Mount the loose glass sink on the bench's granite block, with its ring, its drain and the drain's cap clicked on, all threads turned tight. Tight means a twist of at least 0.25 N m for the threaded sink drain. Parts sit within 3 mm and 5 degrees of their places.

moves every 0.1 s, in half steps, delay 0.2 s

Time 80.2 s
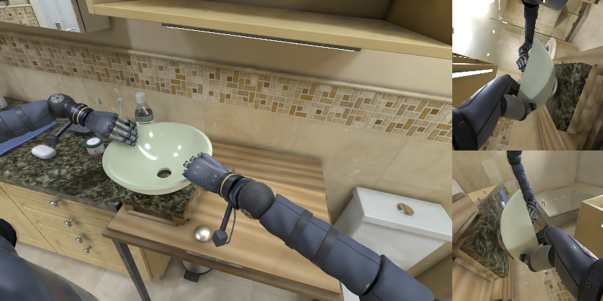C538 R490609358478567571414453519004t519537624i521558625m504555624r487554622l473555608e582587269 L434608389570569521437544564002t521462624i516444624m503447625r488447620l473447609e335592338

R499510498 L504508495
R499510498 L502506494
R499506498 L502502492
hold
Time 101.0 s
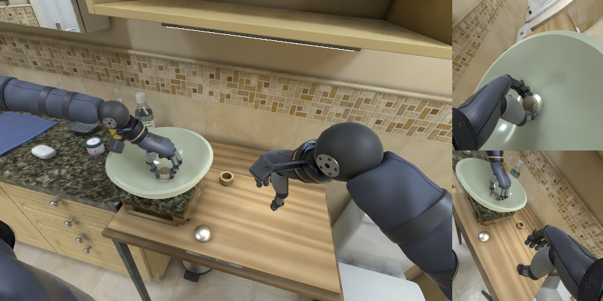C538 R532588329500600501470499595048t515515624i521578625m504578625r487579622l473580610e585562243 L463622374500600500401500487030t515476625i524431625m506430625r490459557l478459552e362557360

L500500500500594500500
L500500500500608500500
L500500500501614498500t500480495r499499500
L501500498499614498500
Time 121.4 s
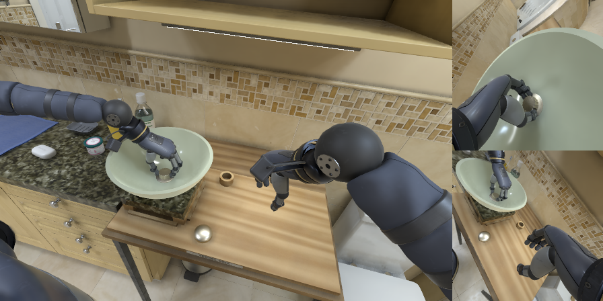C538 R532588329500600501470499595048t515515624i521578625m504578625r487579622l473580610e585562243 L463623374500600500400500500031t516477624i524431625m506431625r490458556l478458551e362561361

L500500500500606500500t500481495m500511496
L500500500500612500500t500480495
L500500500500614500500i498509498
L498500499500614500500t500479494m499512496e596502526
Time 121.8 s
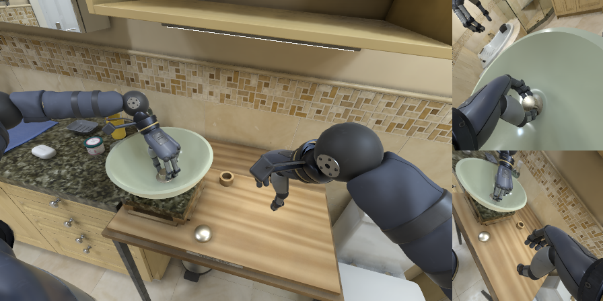C538 R532588329500600501470499595048t515515624i521578625m504578625r487579622l473580610e585562243 L463623374500600500423500564030t516476624i524431625m506431625r490457556l478458551e369573367

L498500499502614501500t501476493i498511497m499513495e602490522
L500500500502614501500t501474492i498512497m500514495e598488514
L500500500502612501500t501476493i499511497m500513495e588486507
L500500500502602501500t501474492i499512497m500513495e575462499
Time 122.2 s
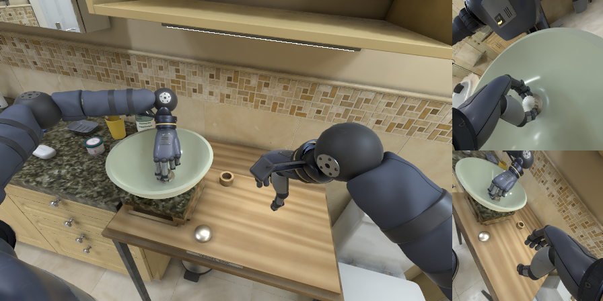C538 R532588329500600501470499595048t515515624i521578625m504578625r487579622l473580610e585562243 L463623374501600500495500600030t516476624i524431625m506431625r490457556l478458551e389574373

L500500500502586501500e561440493
L498500499501550502500
L498500499501518502500t500475492i498511497
hold
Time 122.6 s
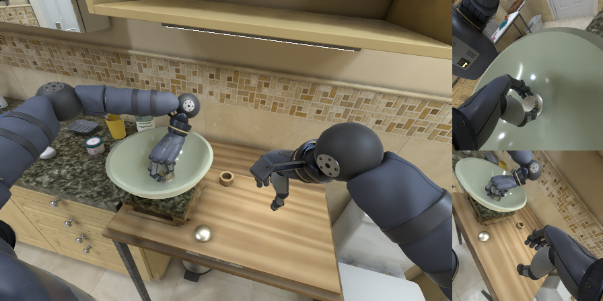C538 R532588329500600501470499595048t515515624i521578625m504578625r487579622l473580610e585562243 L463623374501600499559500581030t516476624i524432625m506432625r490457556l478458551e405567374

Lt500476493i498510497m500512496
Lt500477493m500511496
hold
L498500499500498500500t500488497i499505499m500506498
L498500499500494500500t499500500i500501500m500501500
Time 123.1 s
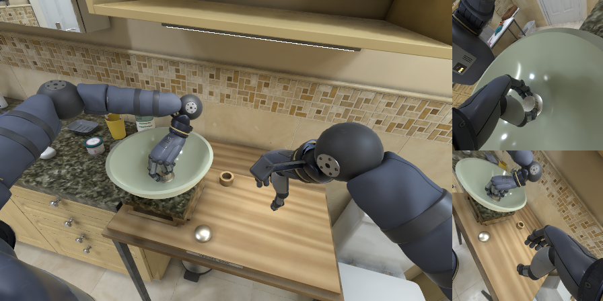C538 R532588329500600501470499595048t515515624i521578625m504578625r487579622l473580610e585562243 L463623374500600500561500579030t516476624i524432625m506431625r490457556l478458551e407566373

L498498499500486500500t500501500i500499500m500499500e492496500
L500498500500474500500t500502500i500497500m500497500
L500500500500448500500t501502500i500496500m500496500
L500500500500416500500e444502500
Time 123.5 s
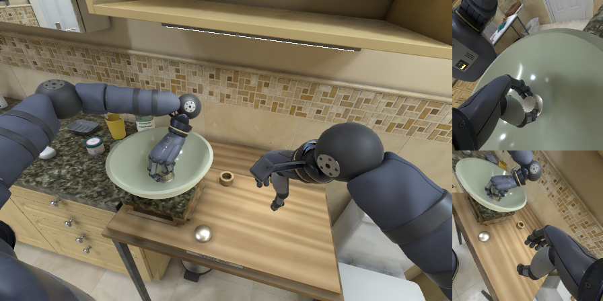C538 R532588329500600501470499595048t515515624i521578625m504578625r487579622l473580610e585562243 L463623374500600500555500583034t515479624i524431625m506430626r490457556l478458551e406566373

L498500499500396500500i500499500
L498498499500388500500t500501500r500501502l500501501e409496490
L498500499500386500500t499500500i500499500r500502506l501502505
L500498500501386498500r500501504l500501504e397488474
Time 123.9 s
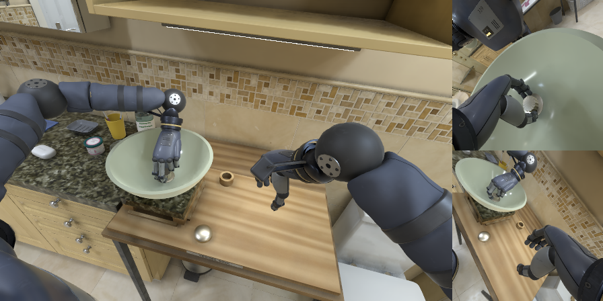C538 R532588329500600501470499595048t515515624i521578625m504578625r487579622l473580610e585562243 L463623374500600500496500600039t516481624i524427625m506427626r490457556l478458551e396566373

L501498498501388498500r500502504l500501502
L501498498501388498500r500501505l501502503e411478463
L500500500501394498500
L500498500501406498500
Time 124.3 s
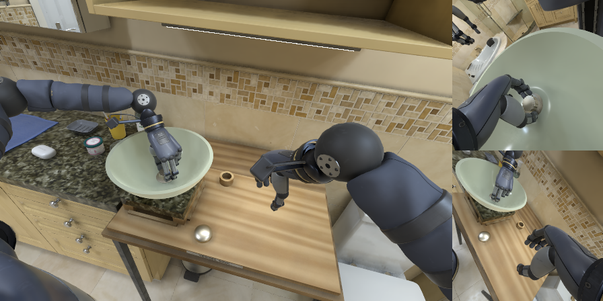C538 R532588329500600501470499595048t515515624i521578625m504578625r487579622l473580610e585563243 L463623374499600500431500572039t515481624i524427625m506427626r490459561l478460555e376564368

L502500499500416500500r500500502l500500501e471446471
L502500499500424500500l500499501
L501498498500434500500
L501498498500440500500l500499501
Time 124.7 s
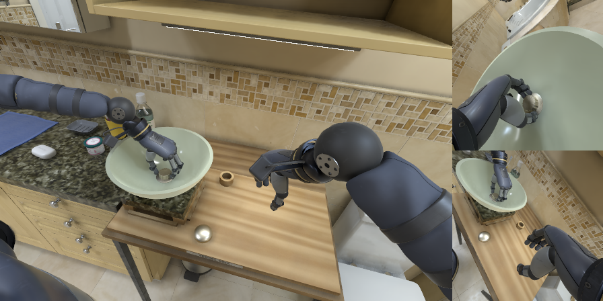C538 R532588329500600501470499595048t515515624i521578625m504578625r487579622l473580610e585562243 L463623374500600500400500503039t515481624i524426625m506427626r490460566l479462558e364557362

L500500500500440500500e506482495
L500502500500434500500l500500501e502516509
L499500502500428500500e510526515
L501498502500422500500
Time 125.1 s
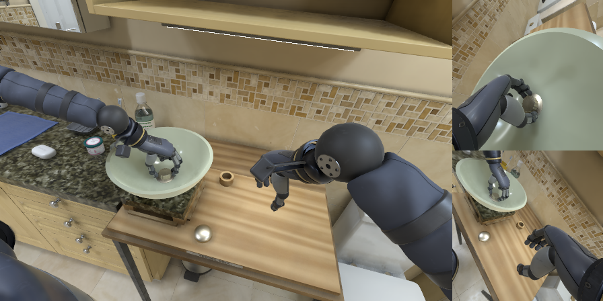C538 R532588329500600501470499595048t515515624i521578625m504578625r487579622l473580610e585562243 L463624374499600500409499460039t515481624i524426625m506427626r490460566l479461559e365547358

L502498501500412500500
L502498501500400500500e587470524
L502500501502392501500
L501500502502388501500e620470519
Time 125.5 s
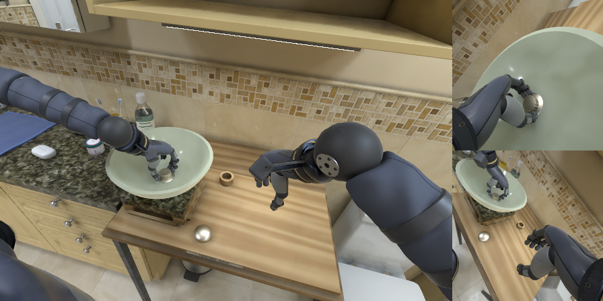C538 R532588329500600501470499595048t515515624i521578625m504578625r487579622l473580610e585562243 L463623374500600499448499415039t515481624i524426625m506427626r490460566l479461560e371549362

L500502500500386500500
L500500500499386502500e608490507
L498500499498396501500
L500500500499410502500e569502500
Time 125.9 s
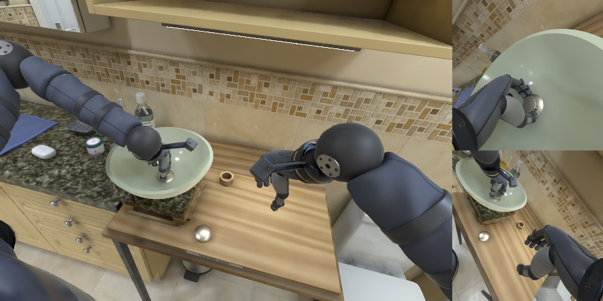C538 R532588329500600501470499595048t515515624i521578625m504578625r487579622l473580610e585562243 L463623375501600500526500403039t515481624i524426625m506427626r490460566l479461560e394544366

L499502498499440502500
hold
hold
hold
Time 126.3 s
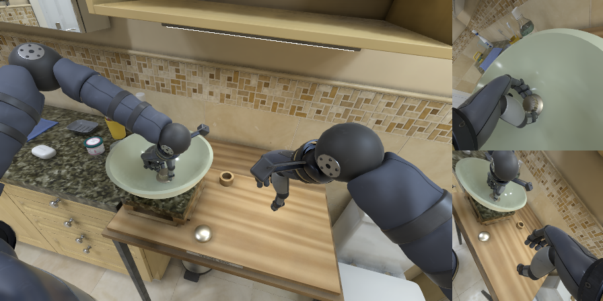C538 R532588329500600501470499595048t515515624i521578625m504578625r487579622l473580610e585562243 L463623374500600500572500431039t515481624i524426625m506427626r490460566l479461560e408544366

L500500500498504499500t500493500i499506500m500507500
L502500501500510500500t500497500i500503501m500502500
L500500500500522500500t501488498i499505499m500505498r500499498l500500499
L499500502500536500500t502474492i499510497m500511495r500500497l501500497
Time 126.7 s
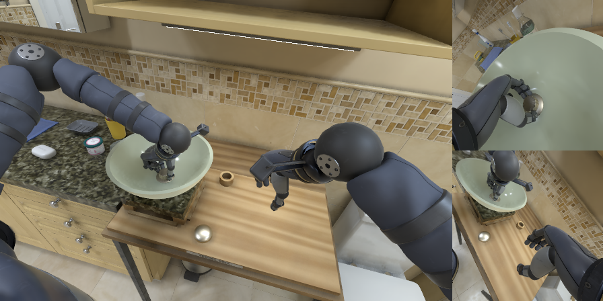C538 R532588329500600501470499595048t515515624i521578625m504578625r487579622l473580610e585562243 L463623374500600500571500430034t515478625i524429625m506430626r490460566l479461560e408544367

L499500502501566498500t504460483i498518494m499519492r500500497
L499498502501596498500t504459482i498519494m499519492r500500497l501499497e422494496
L499498502500610500500t504458481i497521493m500521491r500500497
L499498502500614500500r500500497l500500498e386514489
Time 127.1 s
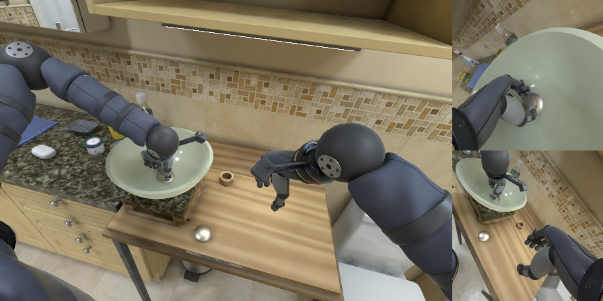C538 R532588329500600501470499595048t515515624i521578625m504578625r487579622l473580610e585562243 L463624374500600500541500409029t516475624i524431625m505431624r490460563l479461557e403544367

L499498502501614498500i498521493r500500497l500500498
L499498502501612498500m499520492l500500498e382532477
L500498500501604498500r500499497l500499498
L500500500501592498500e430514475
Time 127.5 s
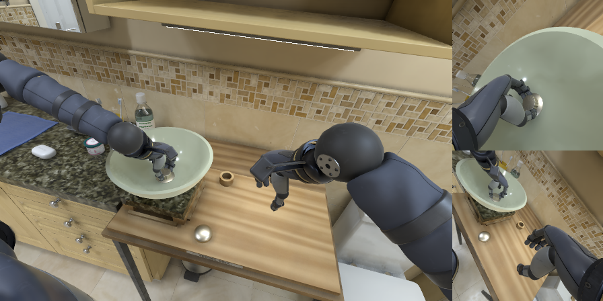C538 R532588329500600501470499595048t515515624i521578625m504578625r487579622l473580610e585562243 L463624374500600499461499408029t516475624i524431625m506431624r491460560l479460554e381547365

L500500500501584498500
L500498500501576498500t503459481r499499499l500499498
L502498501501568498500t502460482m501520492r499499499
L502498501501566498500t501468487i498516495m501516494r499499499e485546508
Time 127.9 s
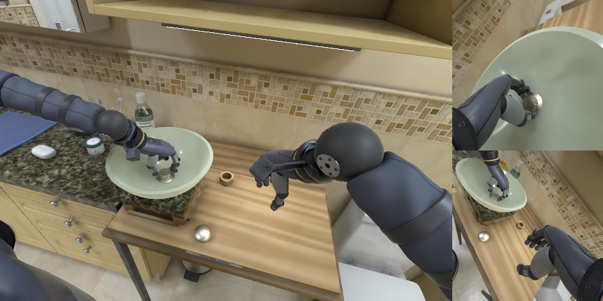C538 R532588329500600501470499595048t515515624i521578625m504578625r487579622l473580610e585562243 L463624374500600500413499451029t516475624i524431625m505431625r491459557l479459552e365551360

L502498501501570498500t500470489i498514496m501515495r500499499l500499499e489570516
L502498501501574498500t502466487i497516496m500517494r500499499e500580521
L500498500500578500500t501468488i498515496m500516494r500499499e515578525
L500500500500590500500t502464485i498517495m499518493e535568529
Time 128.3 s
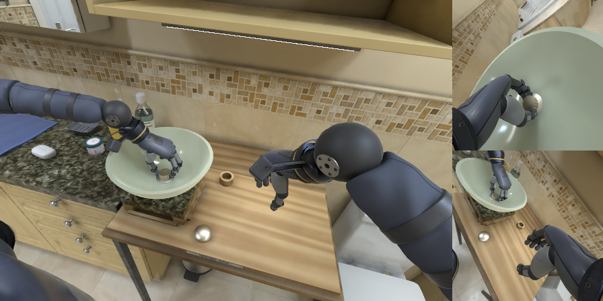C538 R532588329500600501470499595048t515515624i521578625m504578625r487579622l473580610e585562243 L463624374500600500400500499029t515475624i524431625m506431625r490458556l478458551e362559361

L500500500500606500500t503460483i497520494m499520492
L501500498500614500500t503459481i497521493m499521491
L501500498500614500500
L501500498500602500500
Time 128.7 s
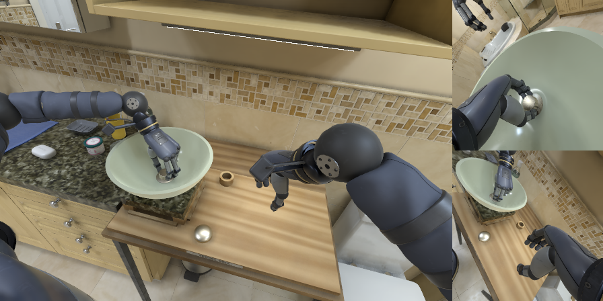C538 R532588329500600501470499595048t515515624i521578625m504578625r487579622l473580610e585563243 L463624374500600500422500562029t515475624i524431625m506431625r490457555l478458550e369573367

L499498498500584500500e574496518
L499498498502552501500
L499498498501522502500
Lt500460482i497520493m499519492l500500501
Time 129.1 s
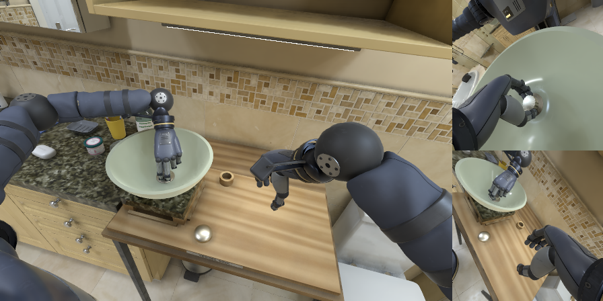C538 R532588329500600501470499595048t515515624i521578625m504578625r487579622l473580610e585563243 L463624374501600499477501597029t517475624i525431625m507432625r490457555l478458550e386576373

hold
Lt500468488i497516495m499515494
L499498498502498501500t500487497i499506499m500506498l501500500
L499498498502492501500t501501500i500499500m501500500l500500499
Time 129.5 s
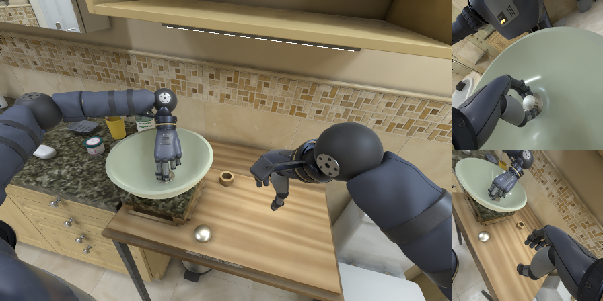C538 R532588329500600501470499595048t515515624i521578625m504578625r487579622l473580610e585563243 L463624374500600499482501598029t516475624i525431625m506431625r490457555l478458551e389575373

L499496498500480500500t501502500i501498500m501498500
L498496499500466500500t501502500i500497500m500497500
L498498499500436500500t501502500i500496500m500496500
L498500499500406500500t500506500i500494500m500494500r500500503l501502503e416492475
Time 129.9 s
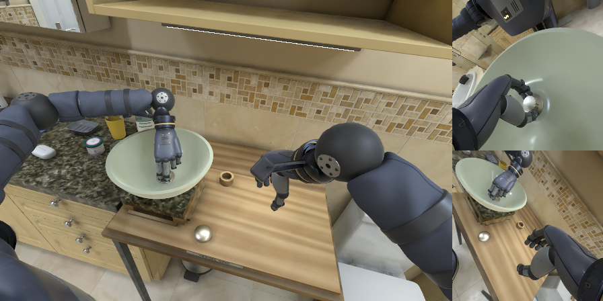C538 R532588329500600501470499595048t515515624i521578625m504578625r487579622l473580610e585563243 L463623374500600500475500597034t516478624i525430625m507430625r490457555l477458550e387575373

L498500499500390500500t499504500i499496500m500497500r500501504l501502506
L500498500500388500500r500502507l501503505
L500498500500396500500t499500500i499500500r500501504l501501505e431476467
L501500498501408498500t499499500r500499504l501501504e450464471
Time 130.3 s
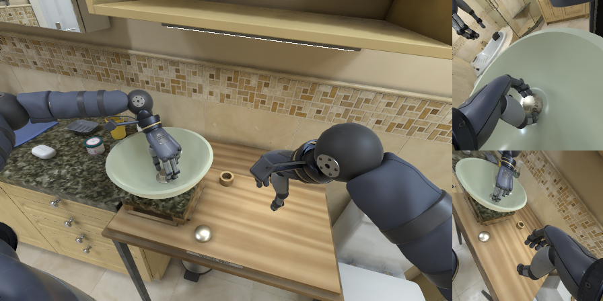C538 R532588329500600501470499595048t515515624i521578625m504578625r487579622l473580610e585563243 L463623374499600500418500557044t516483624i524424625m507424625r490458559l478460554e372574368

L502500499501416498500r500500502l500500503
L501500498500420500500r500500502l500500502
L500498500500422500500
L500500500500420500500r500501501e511470499
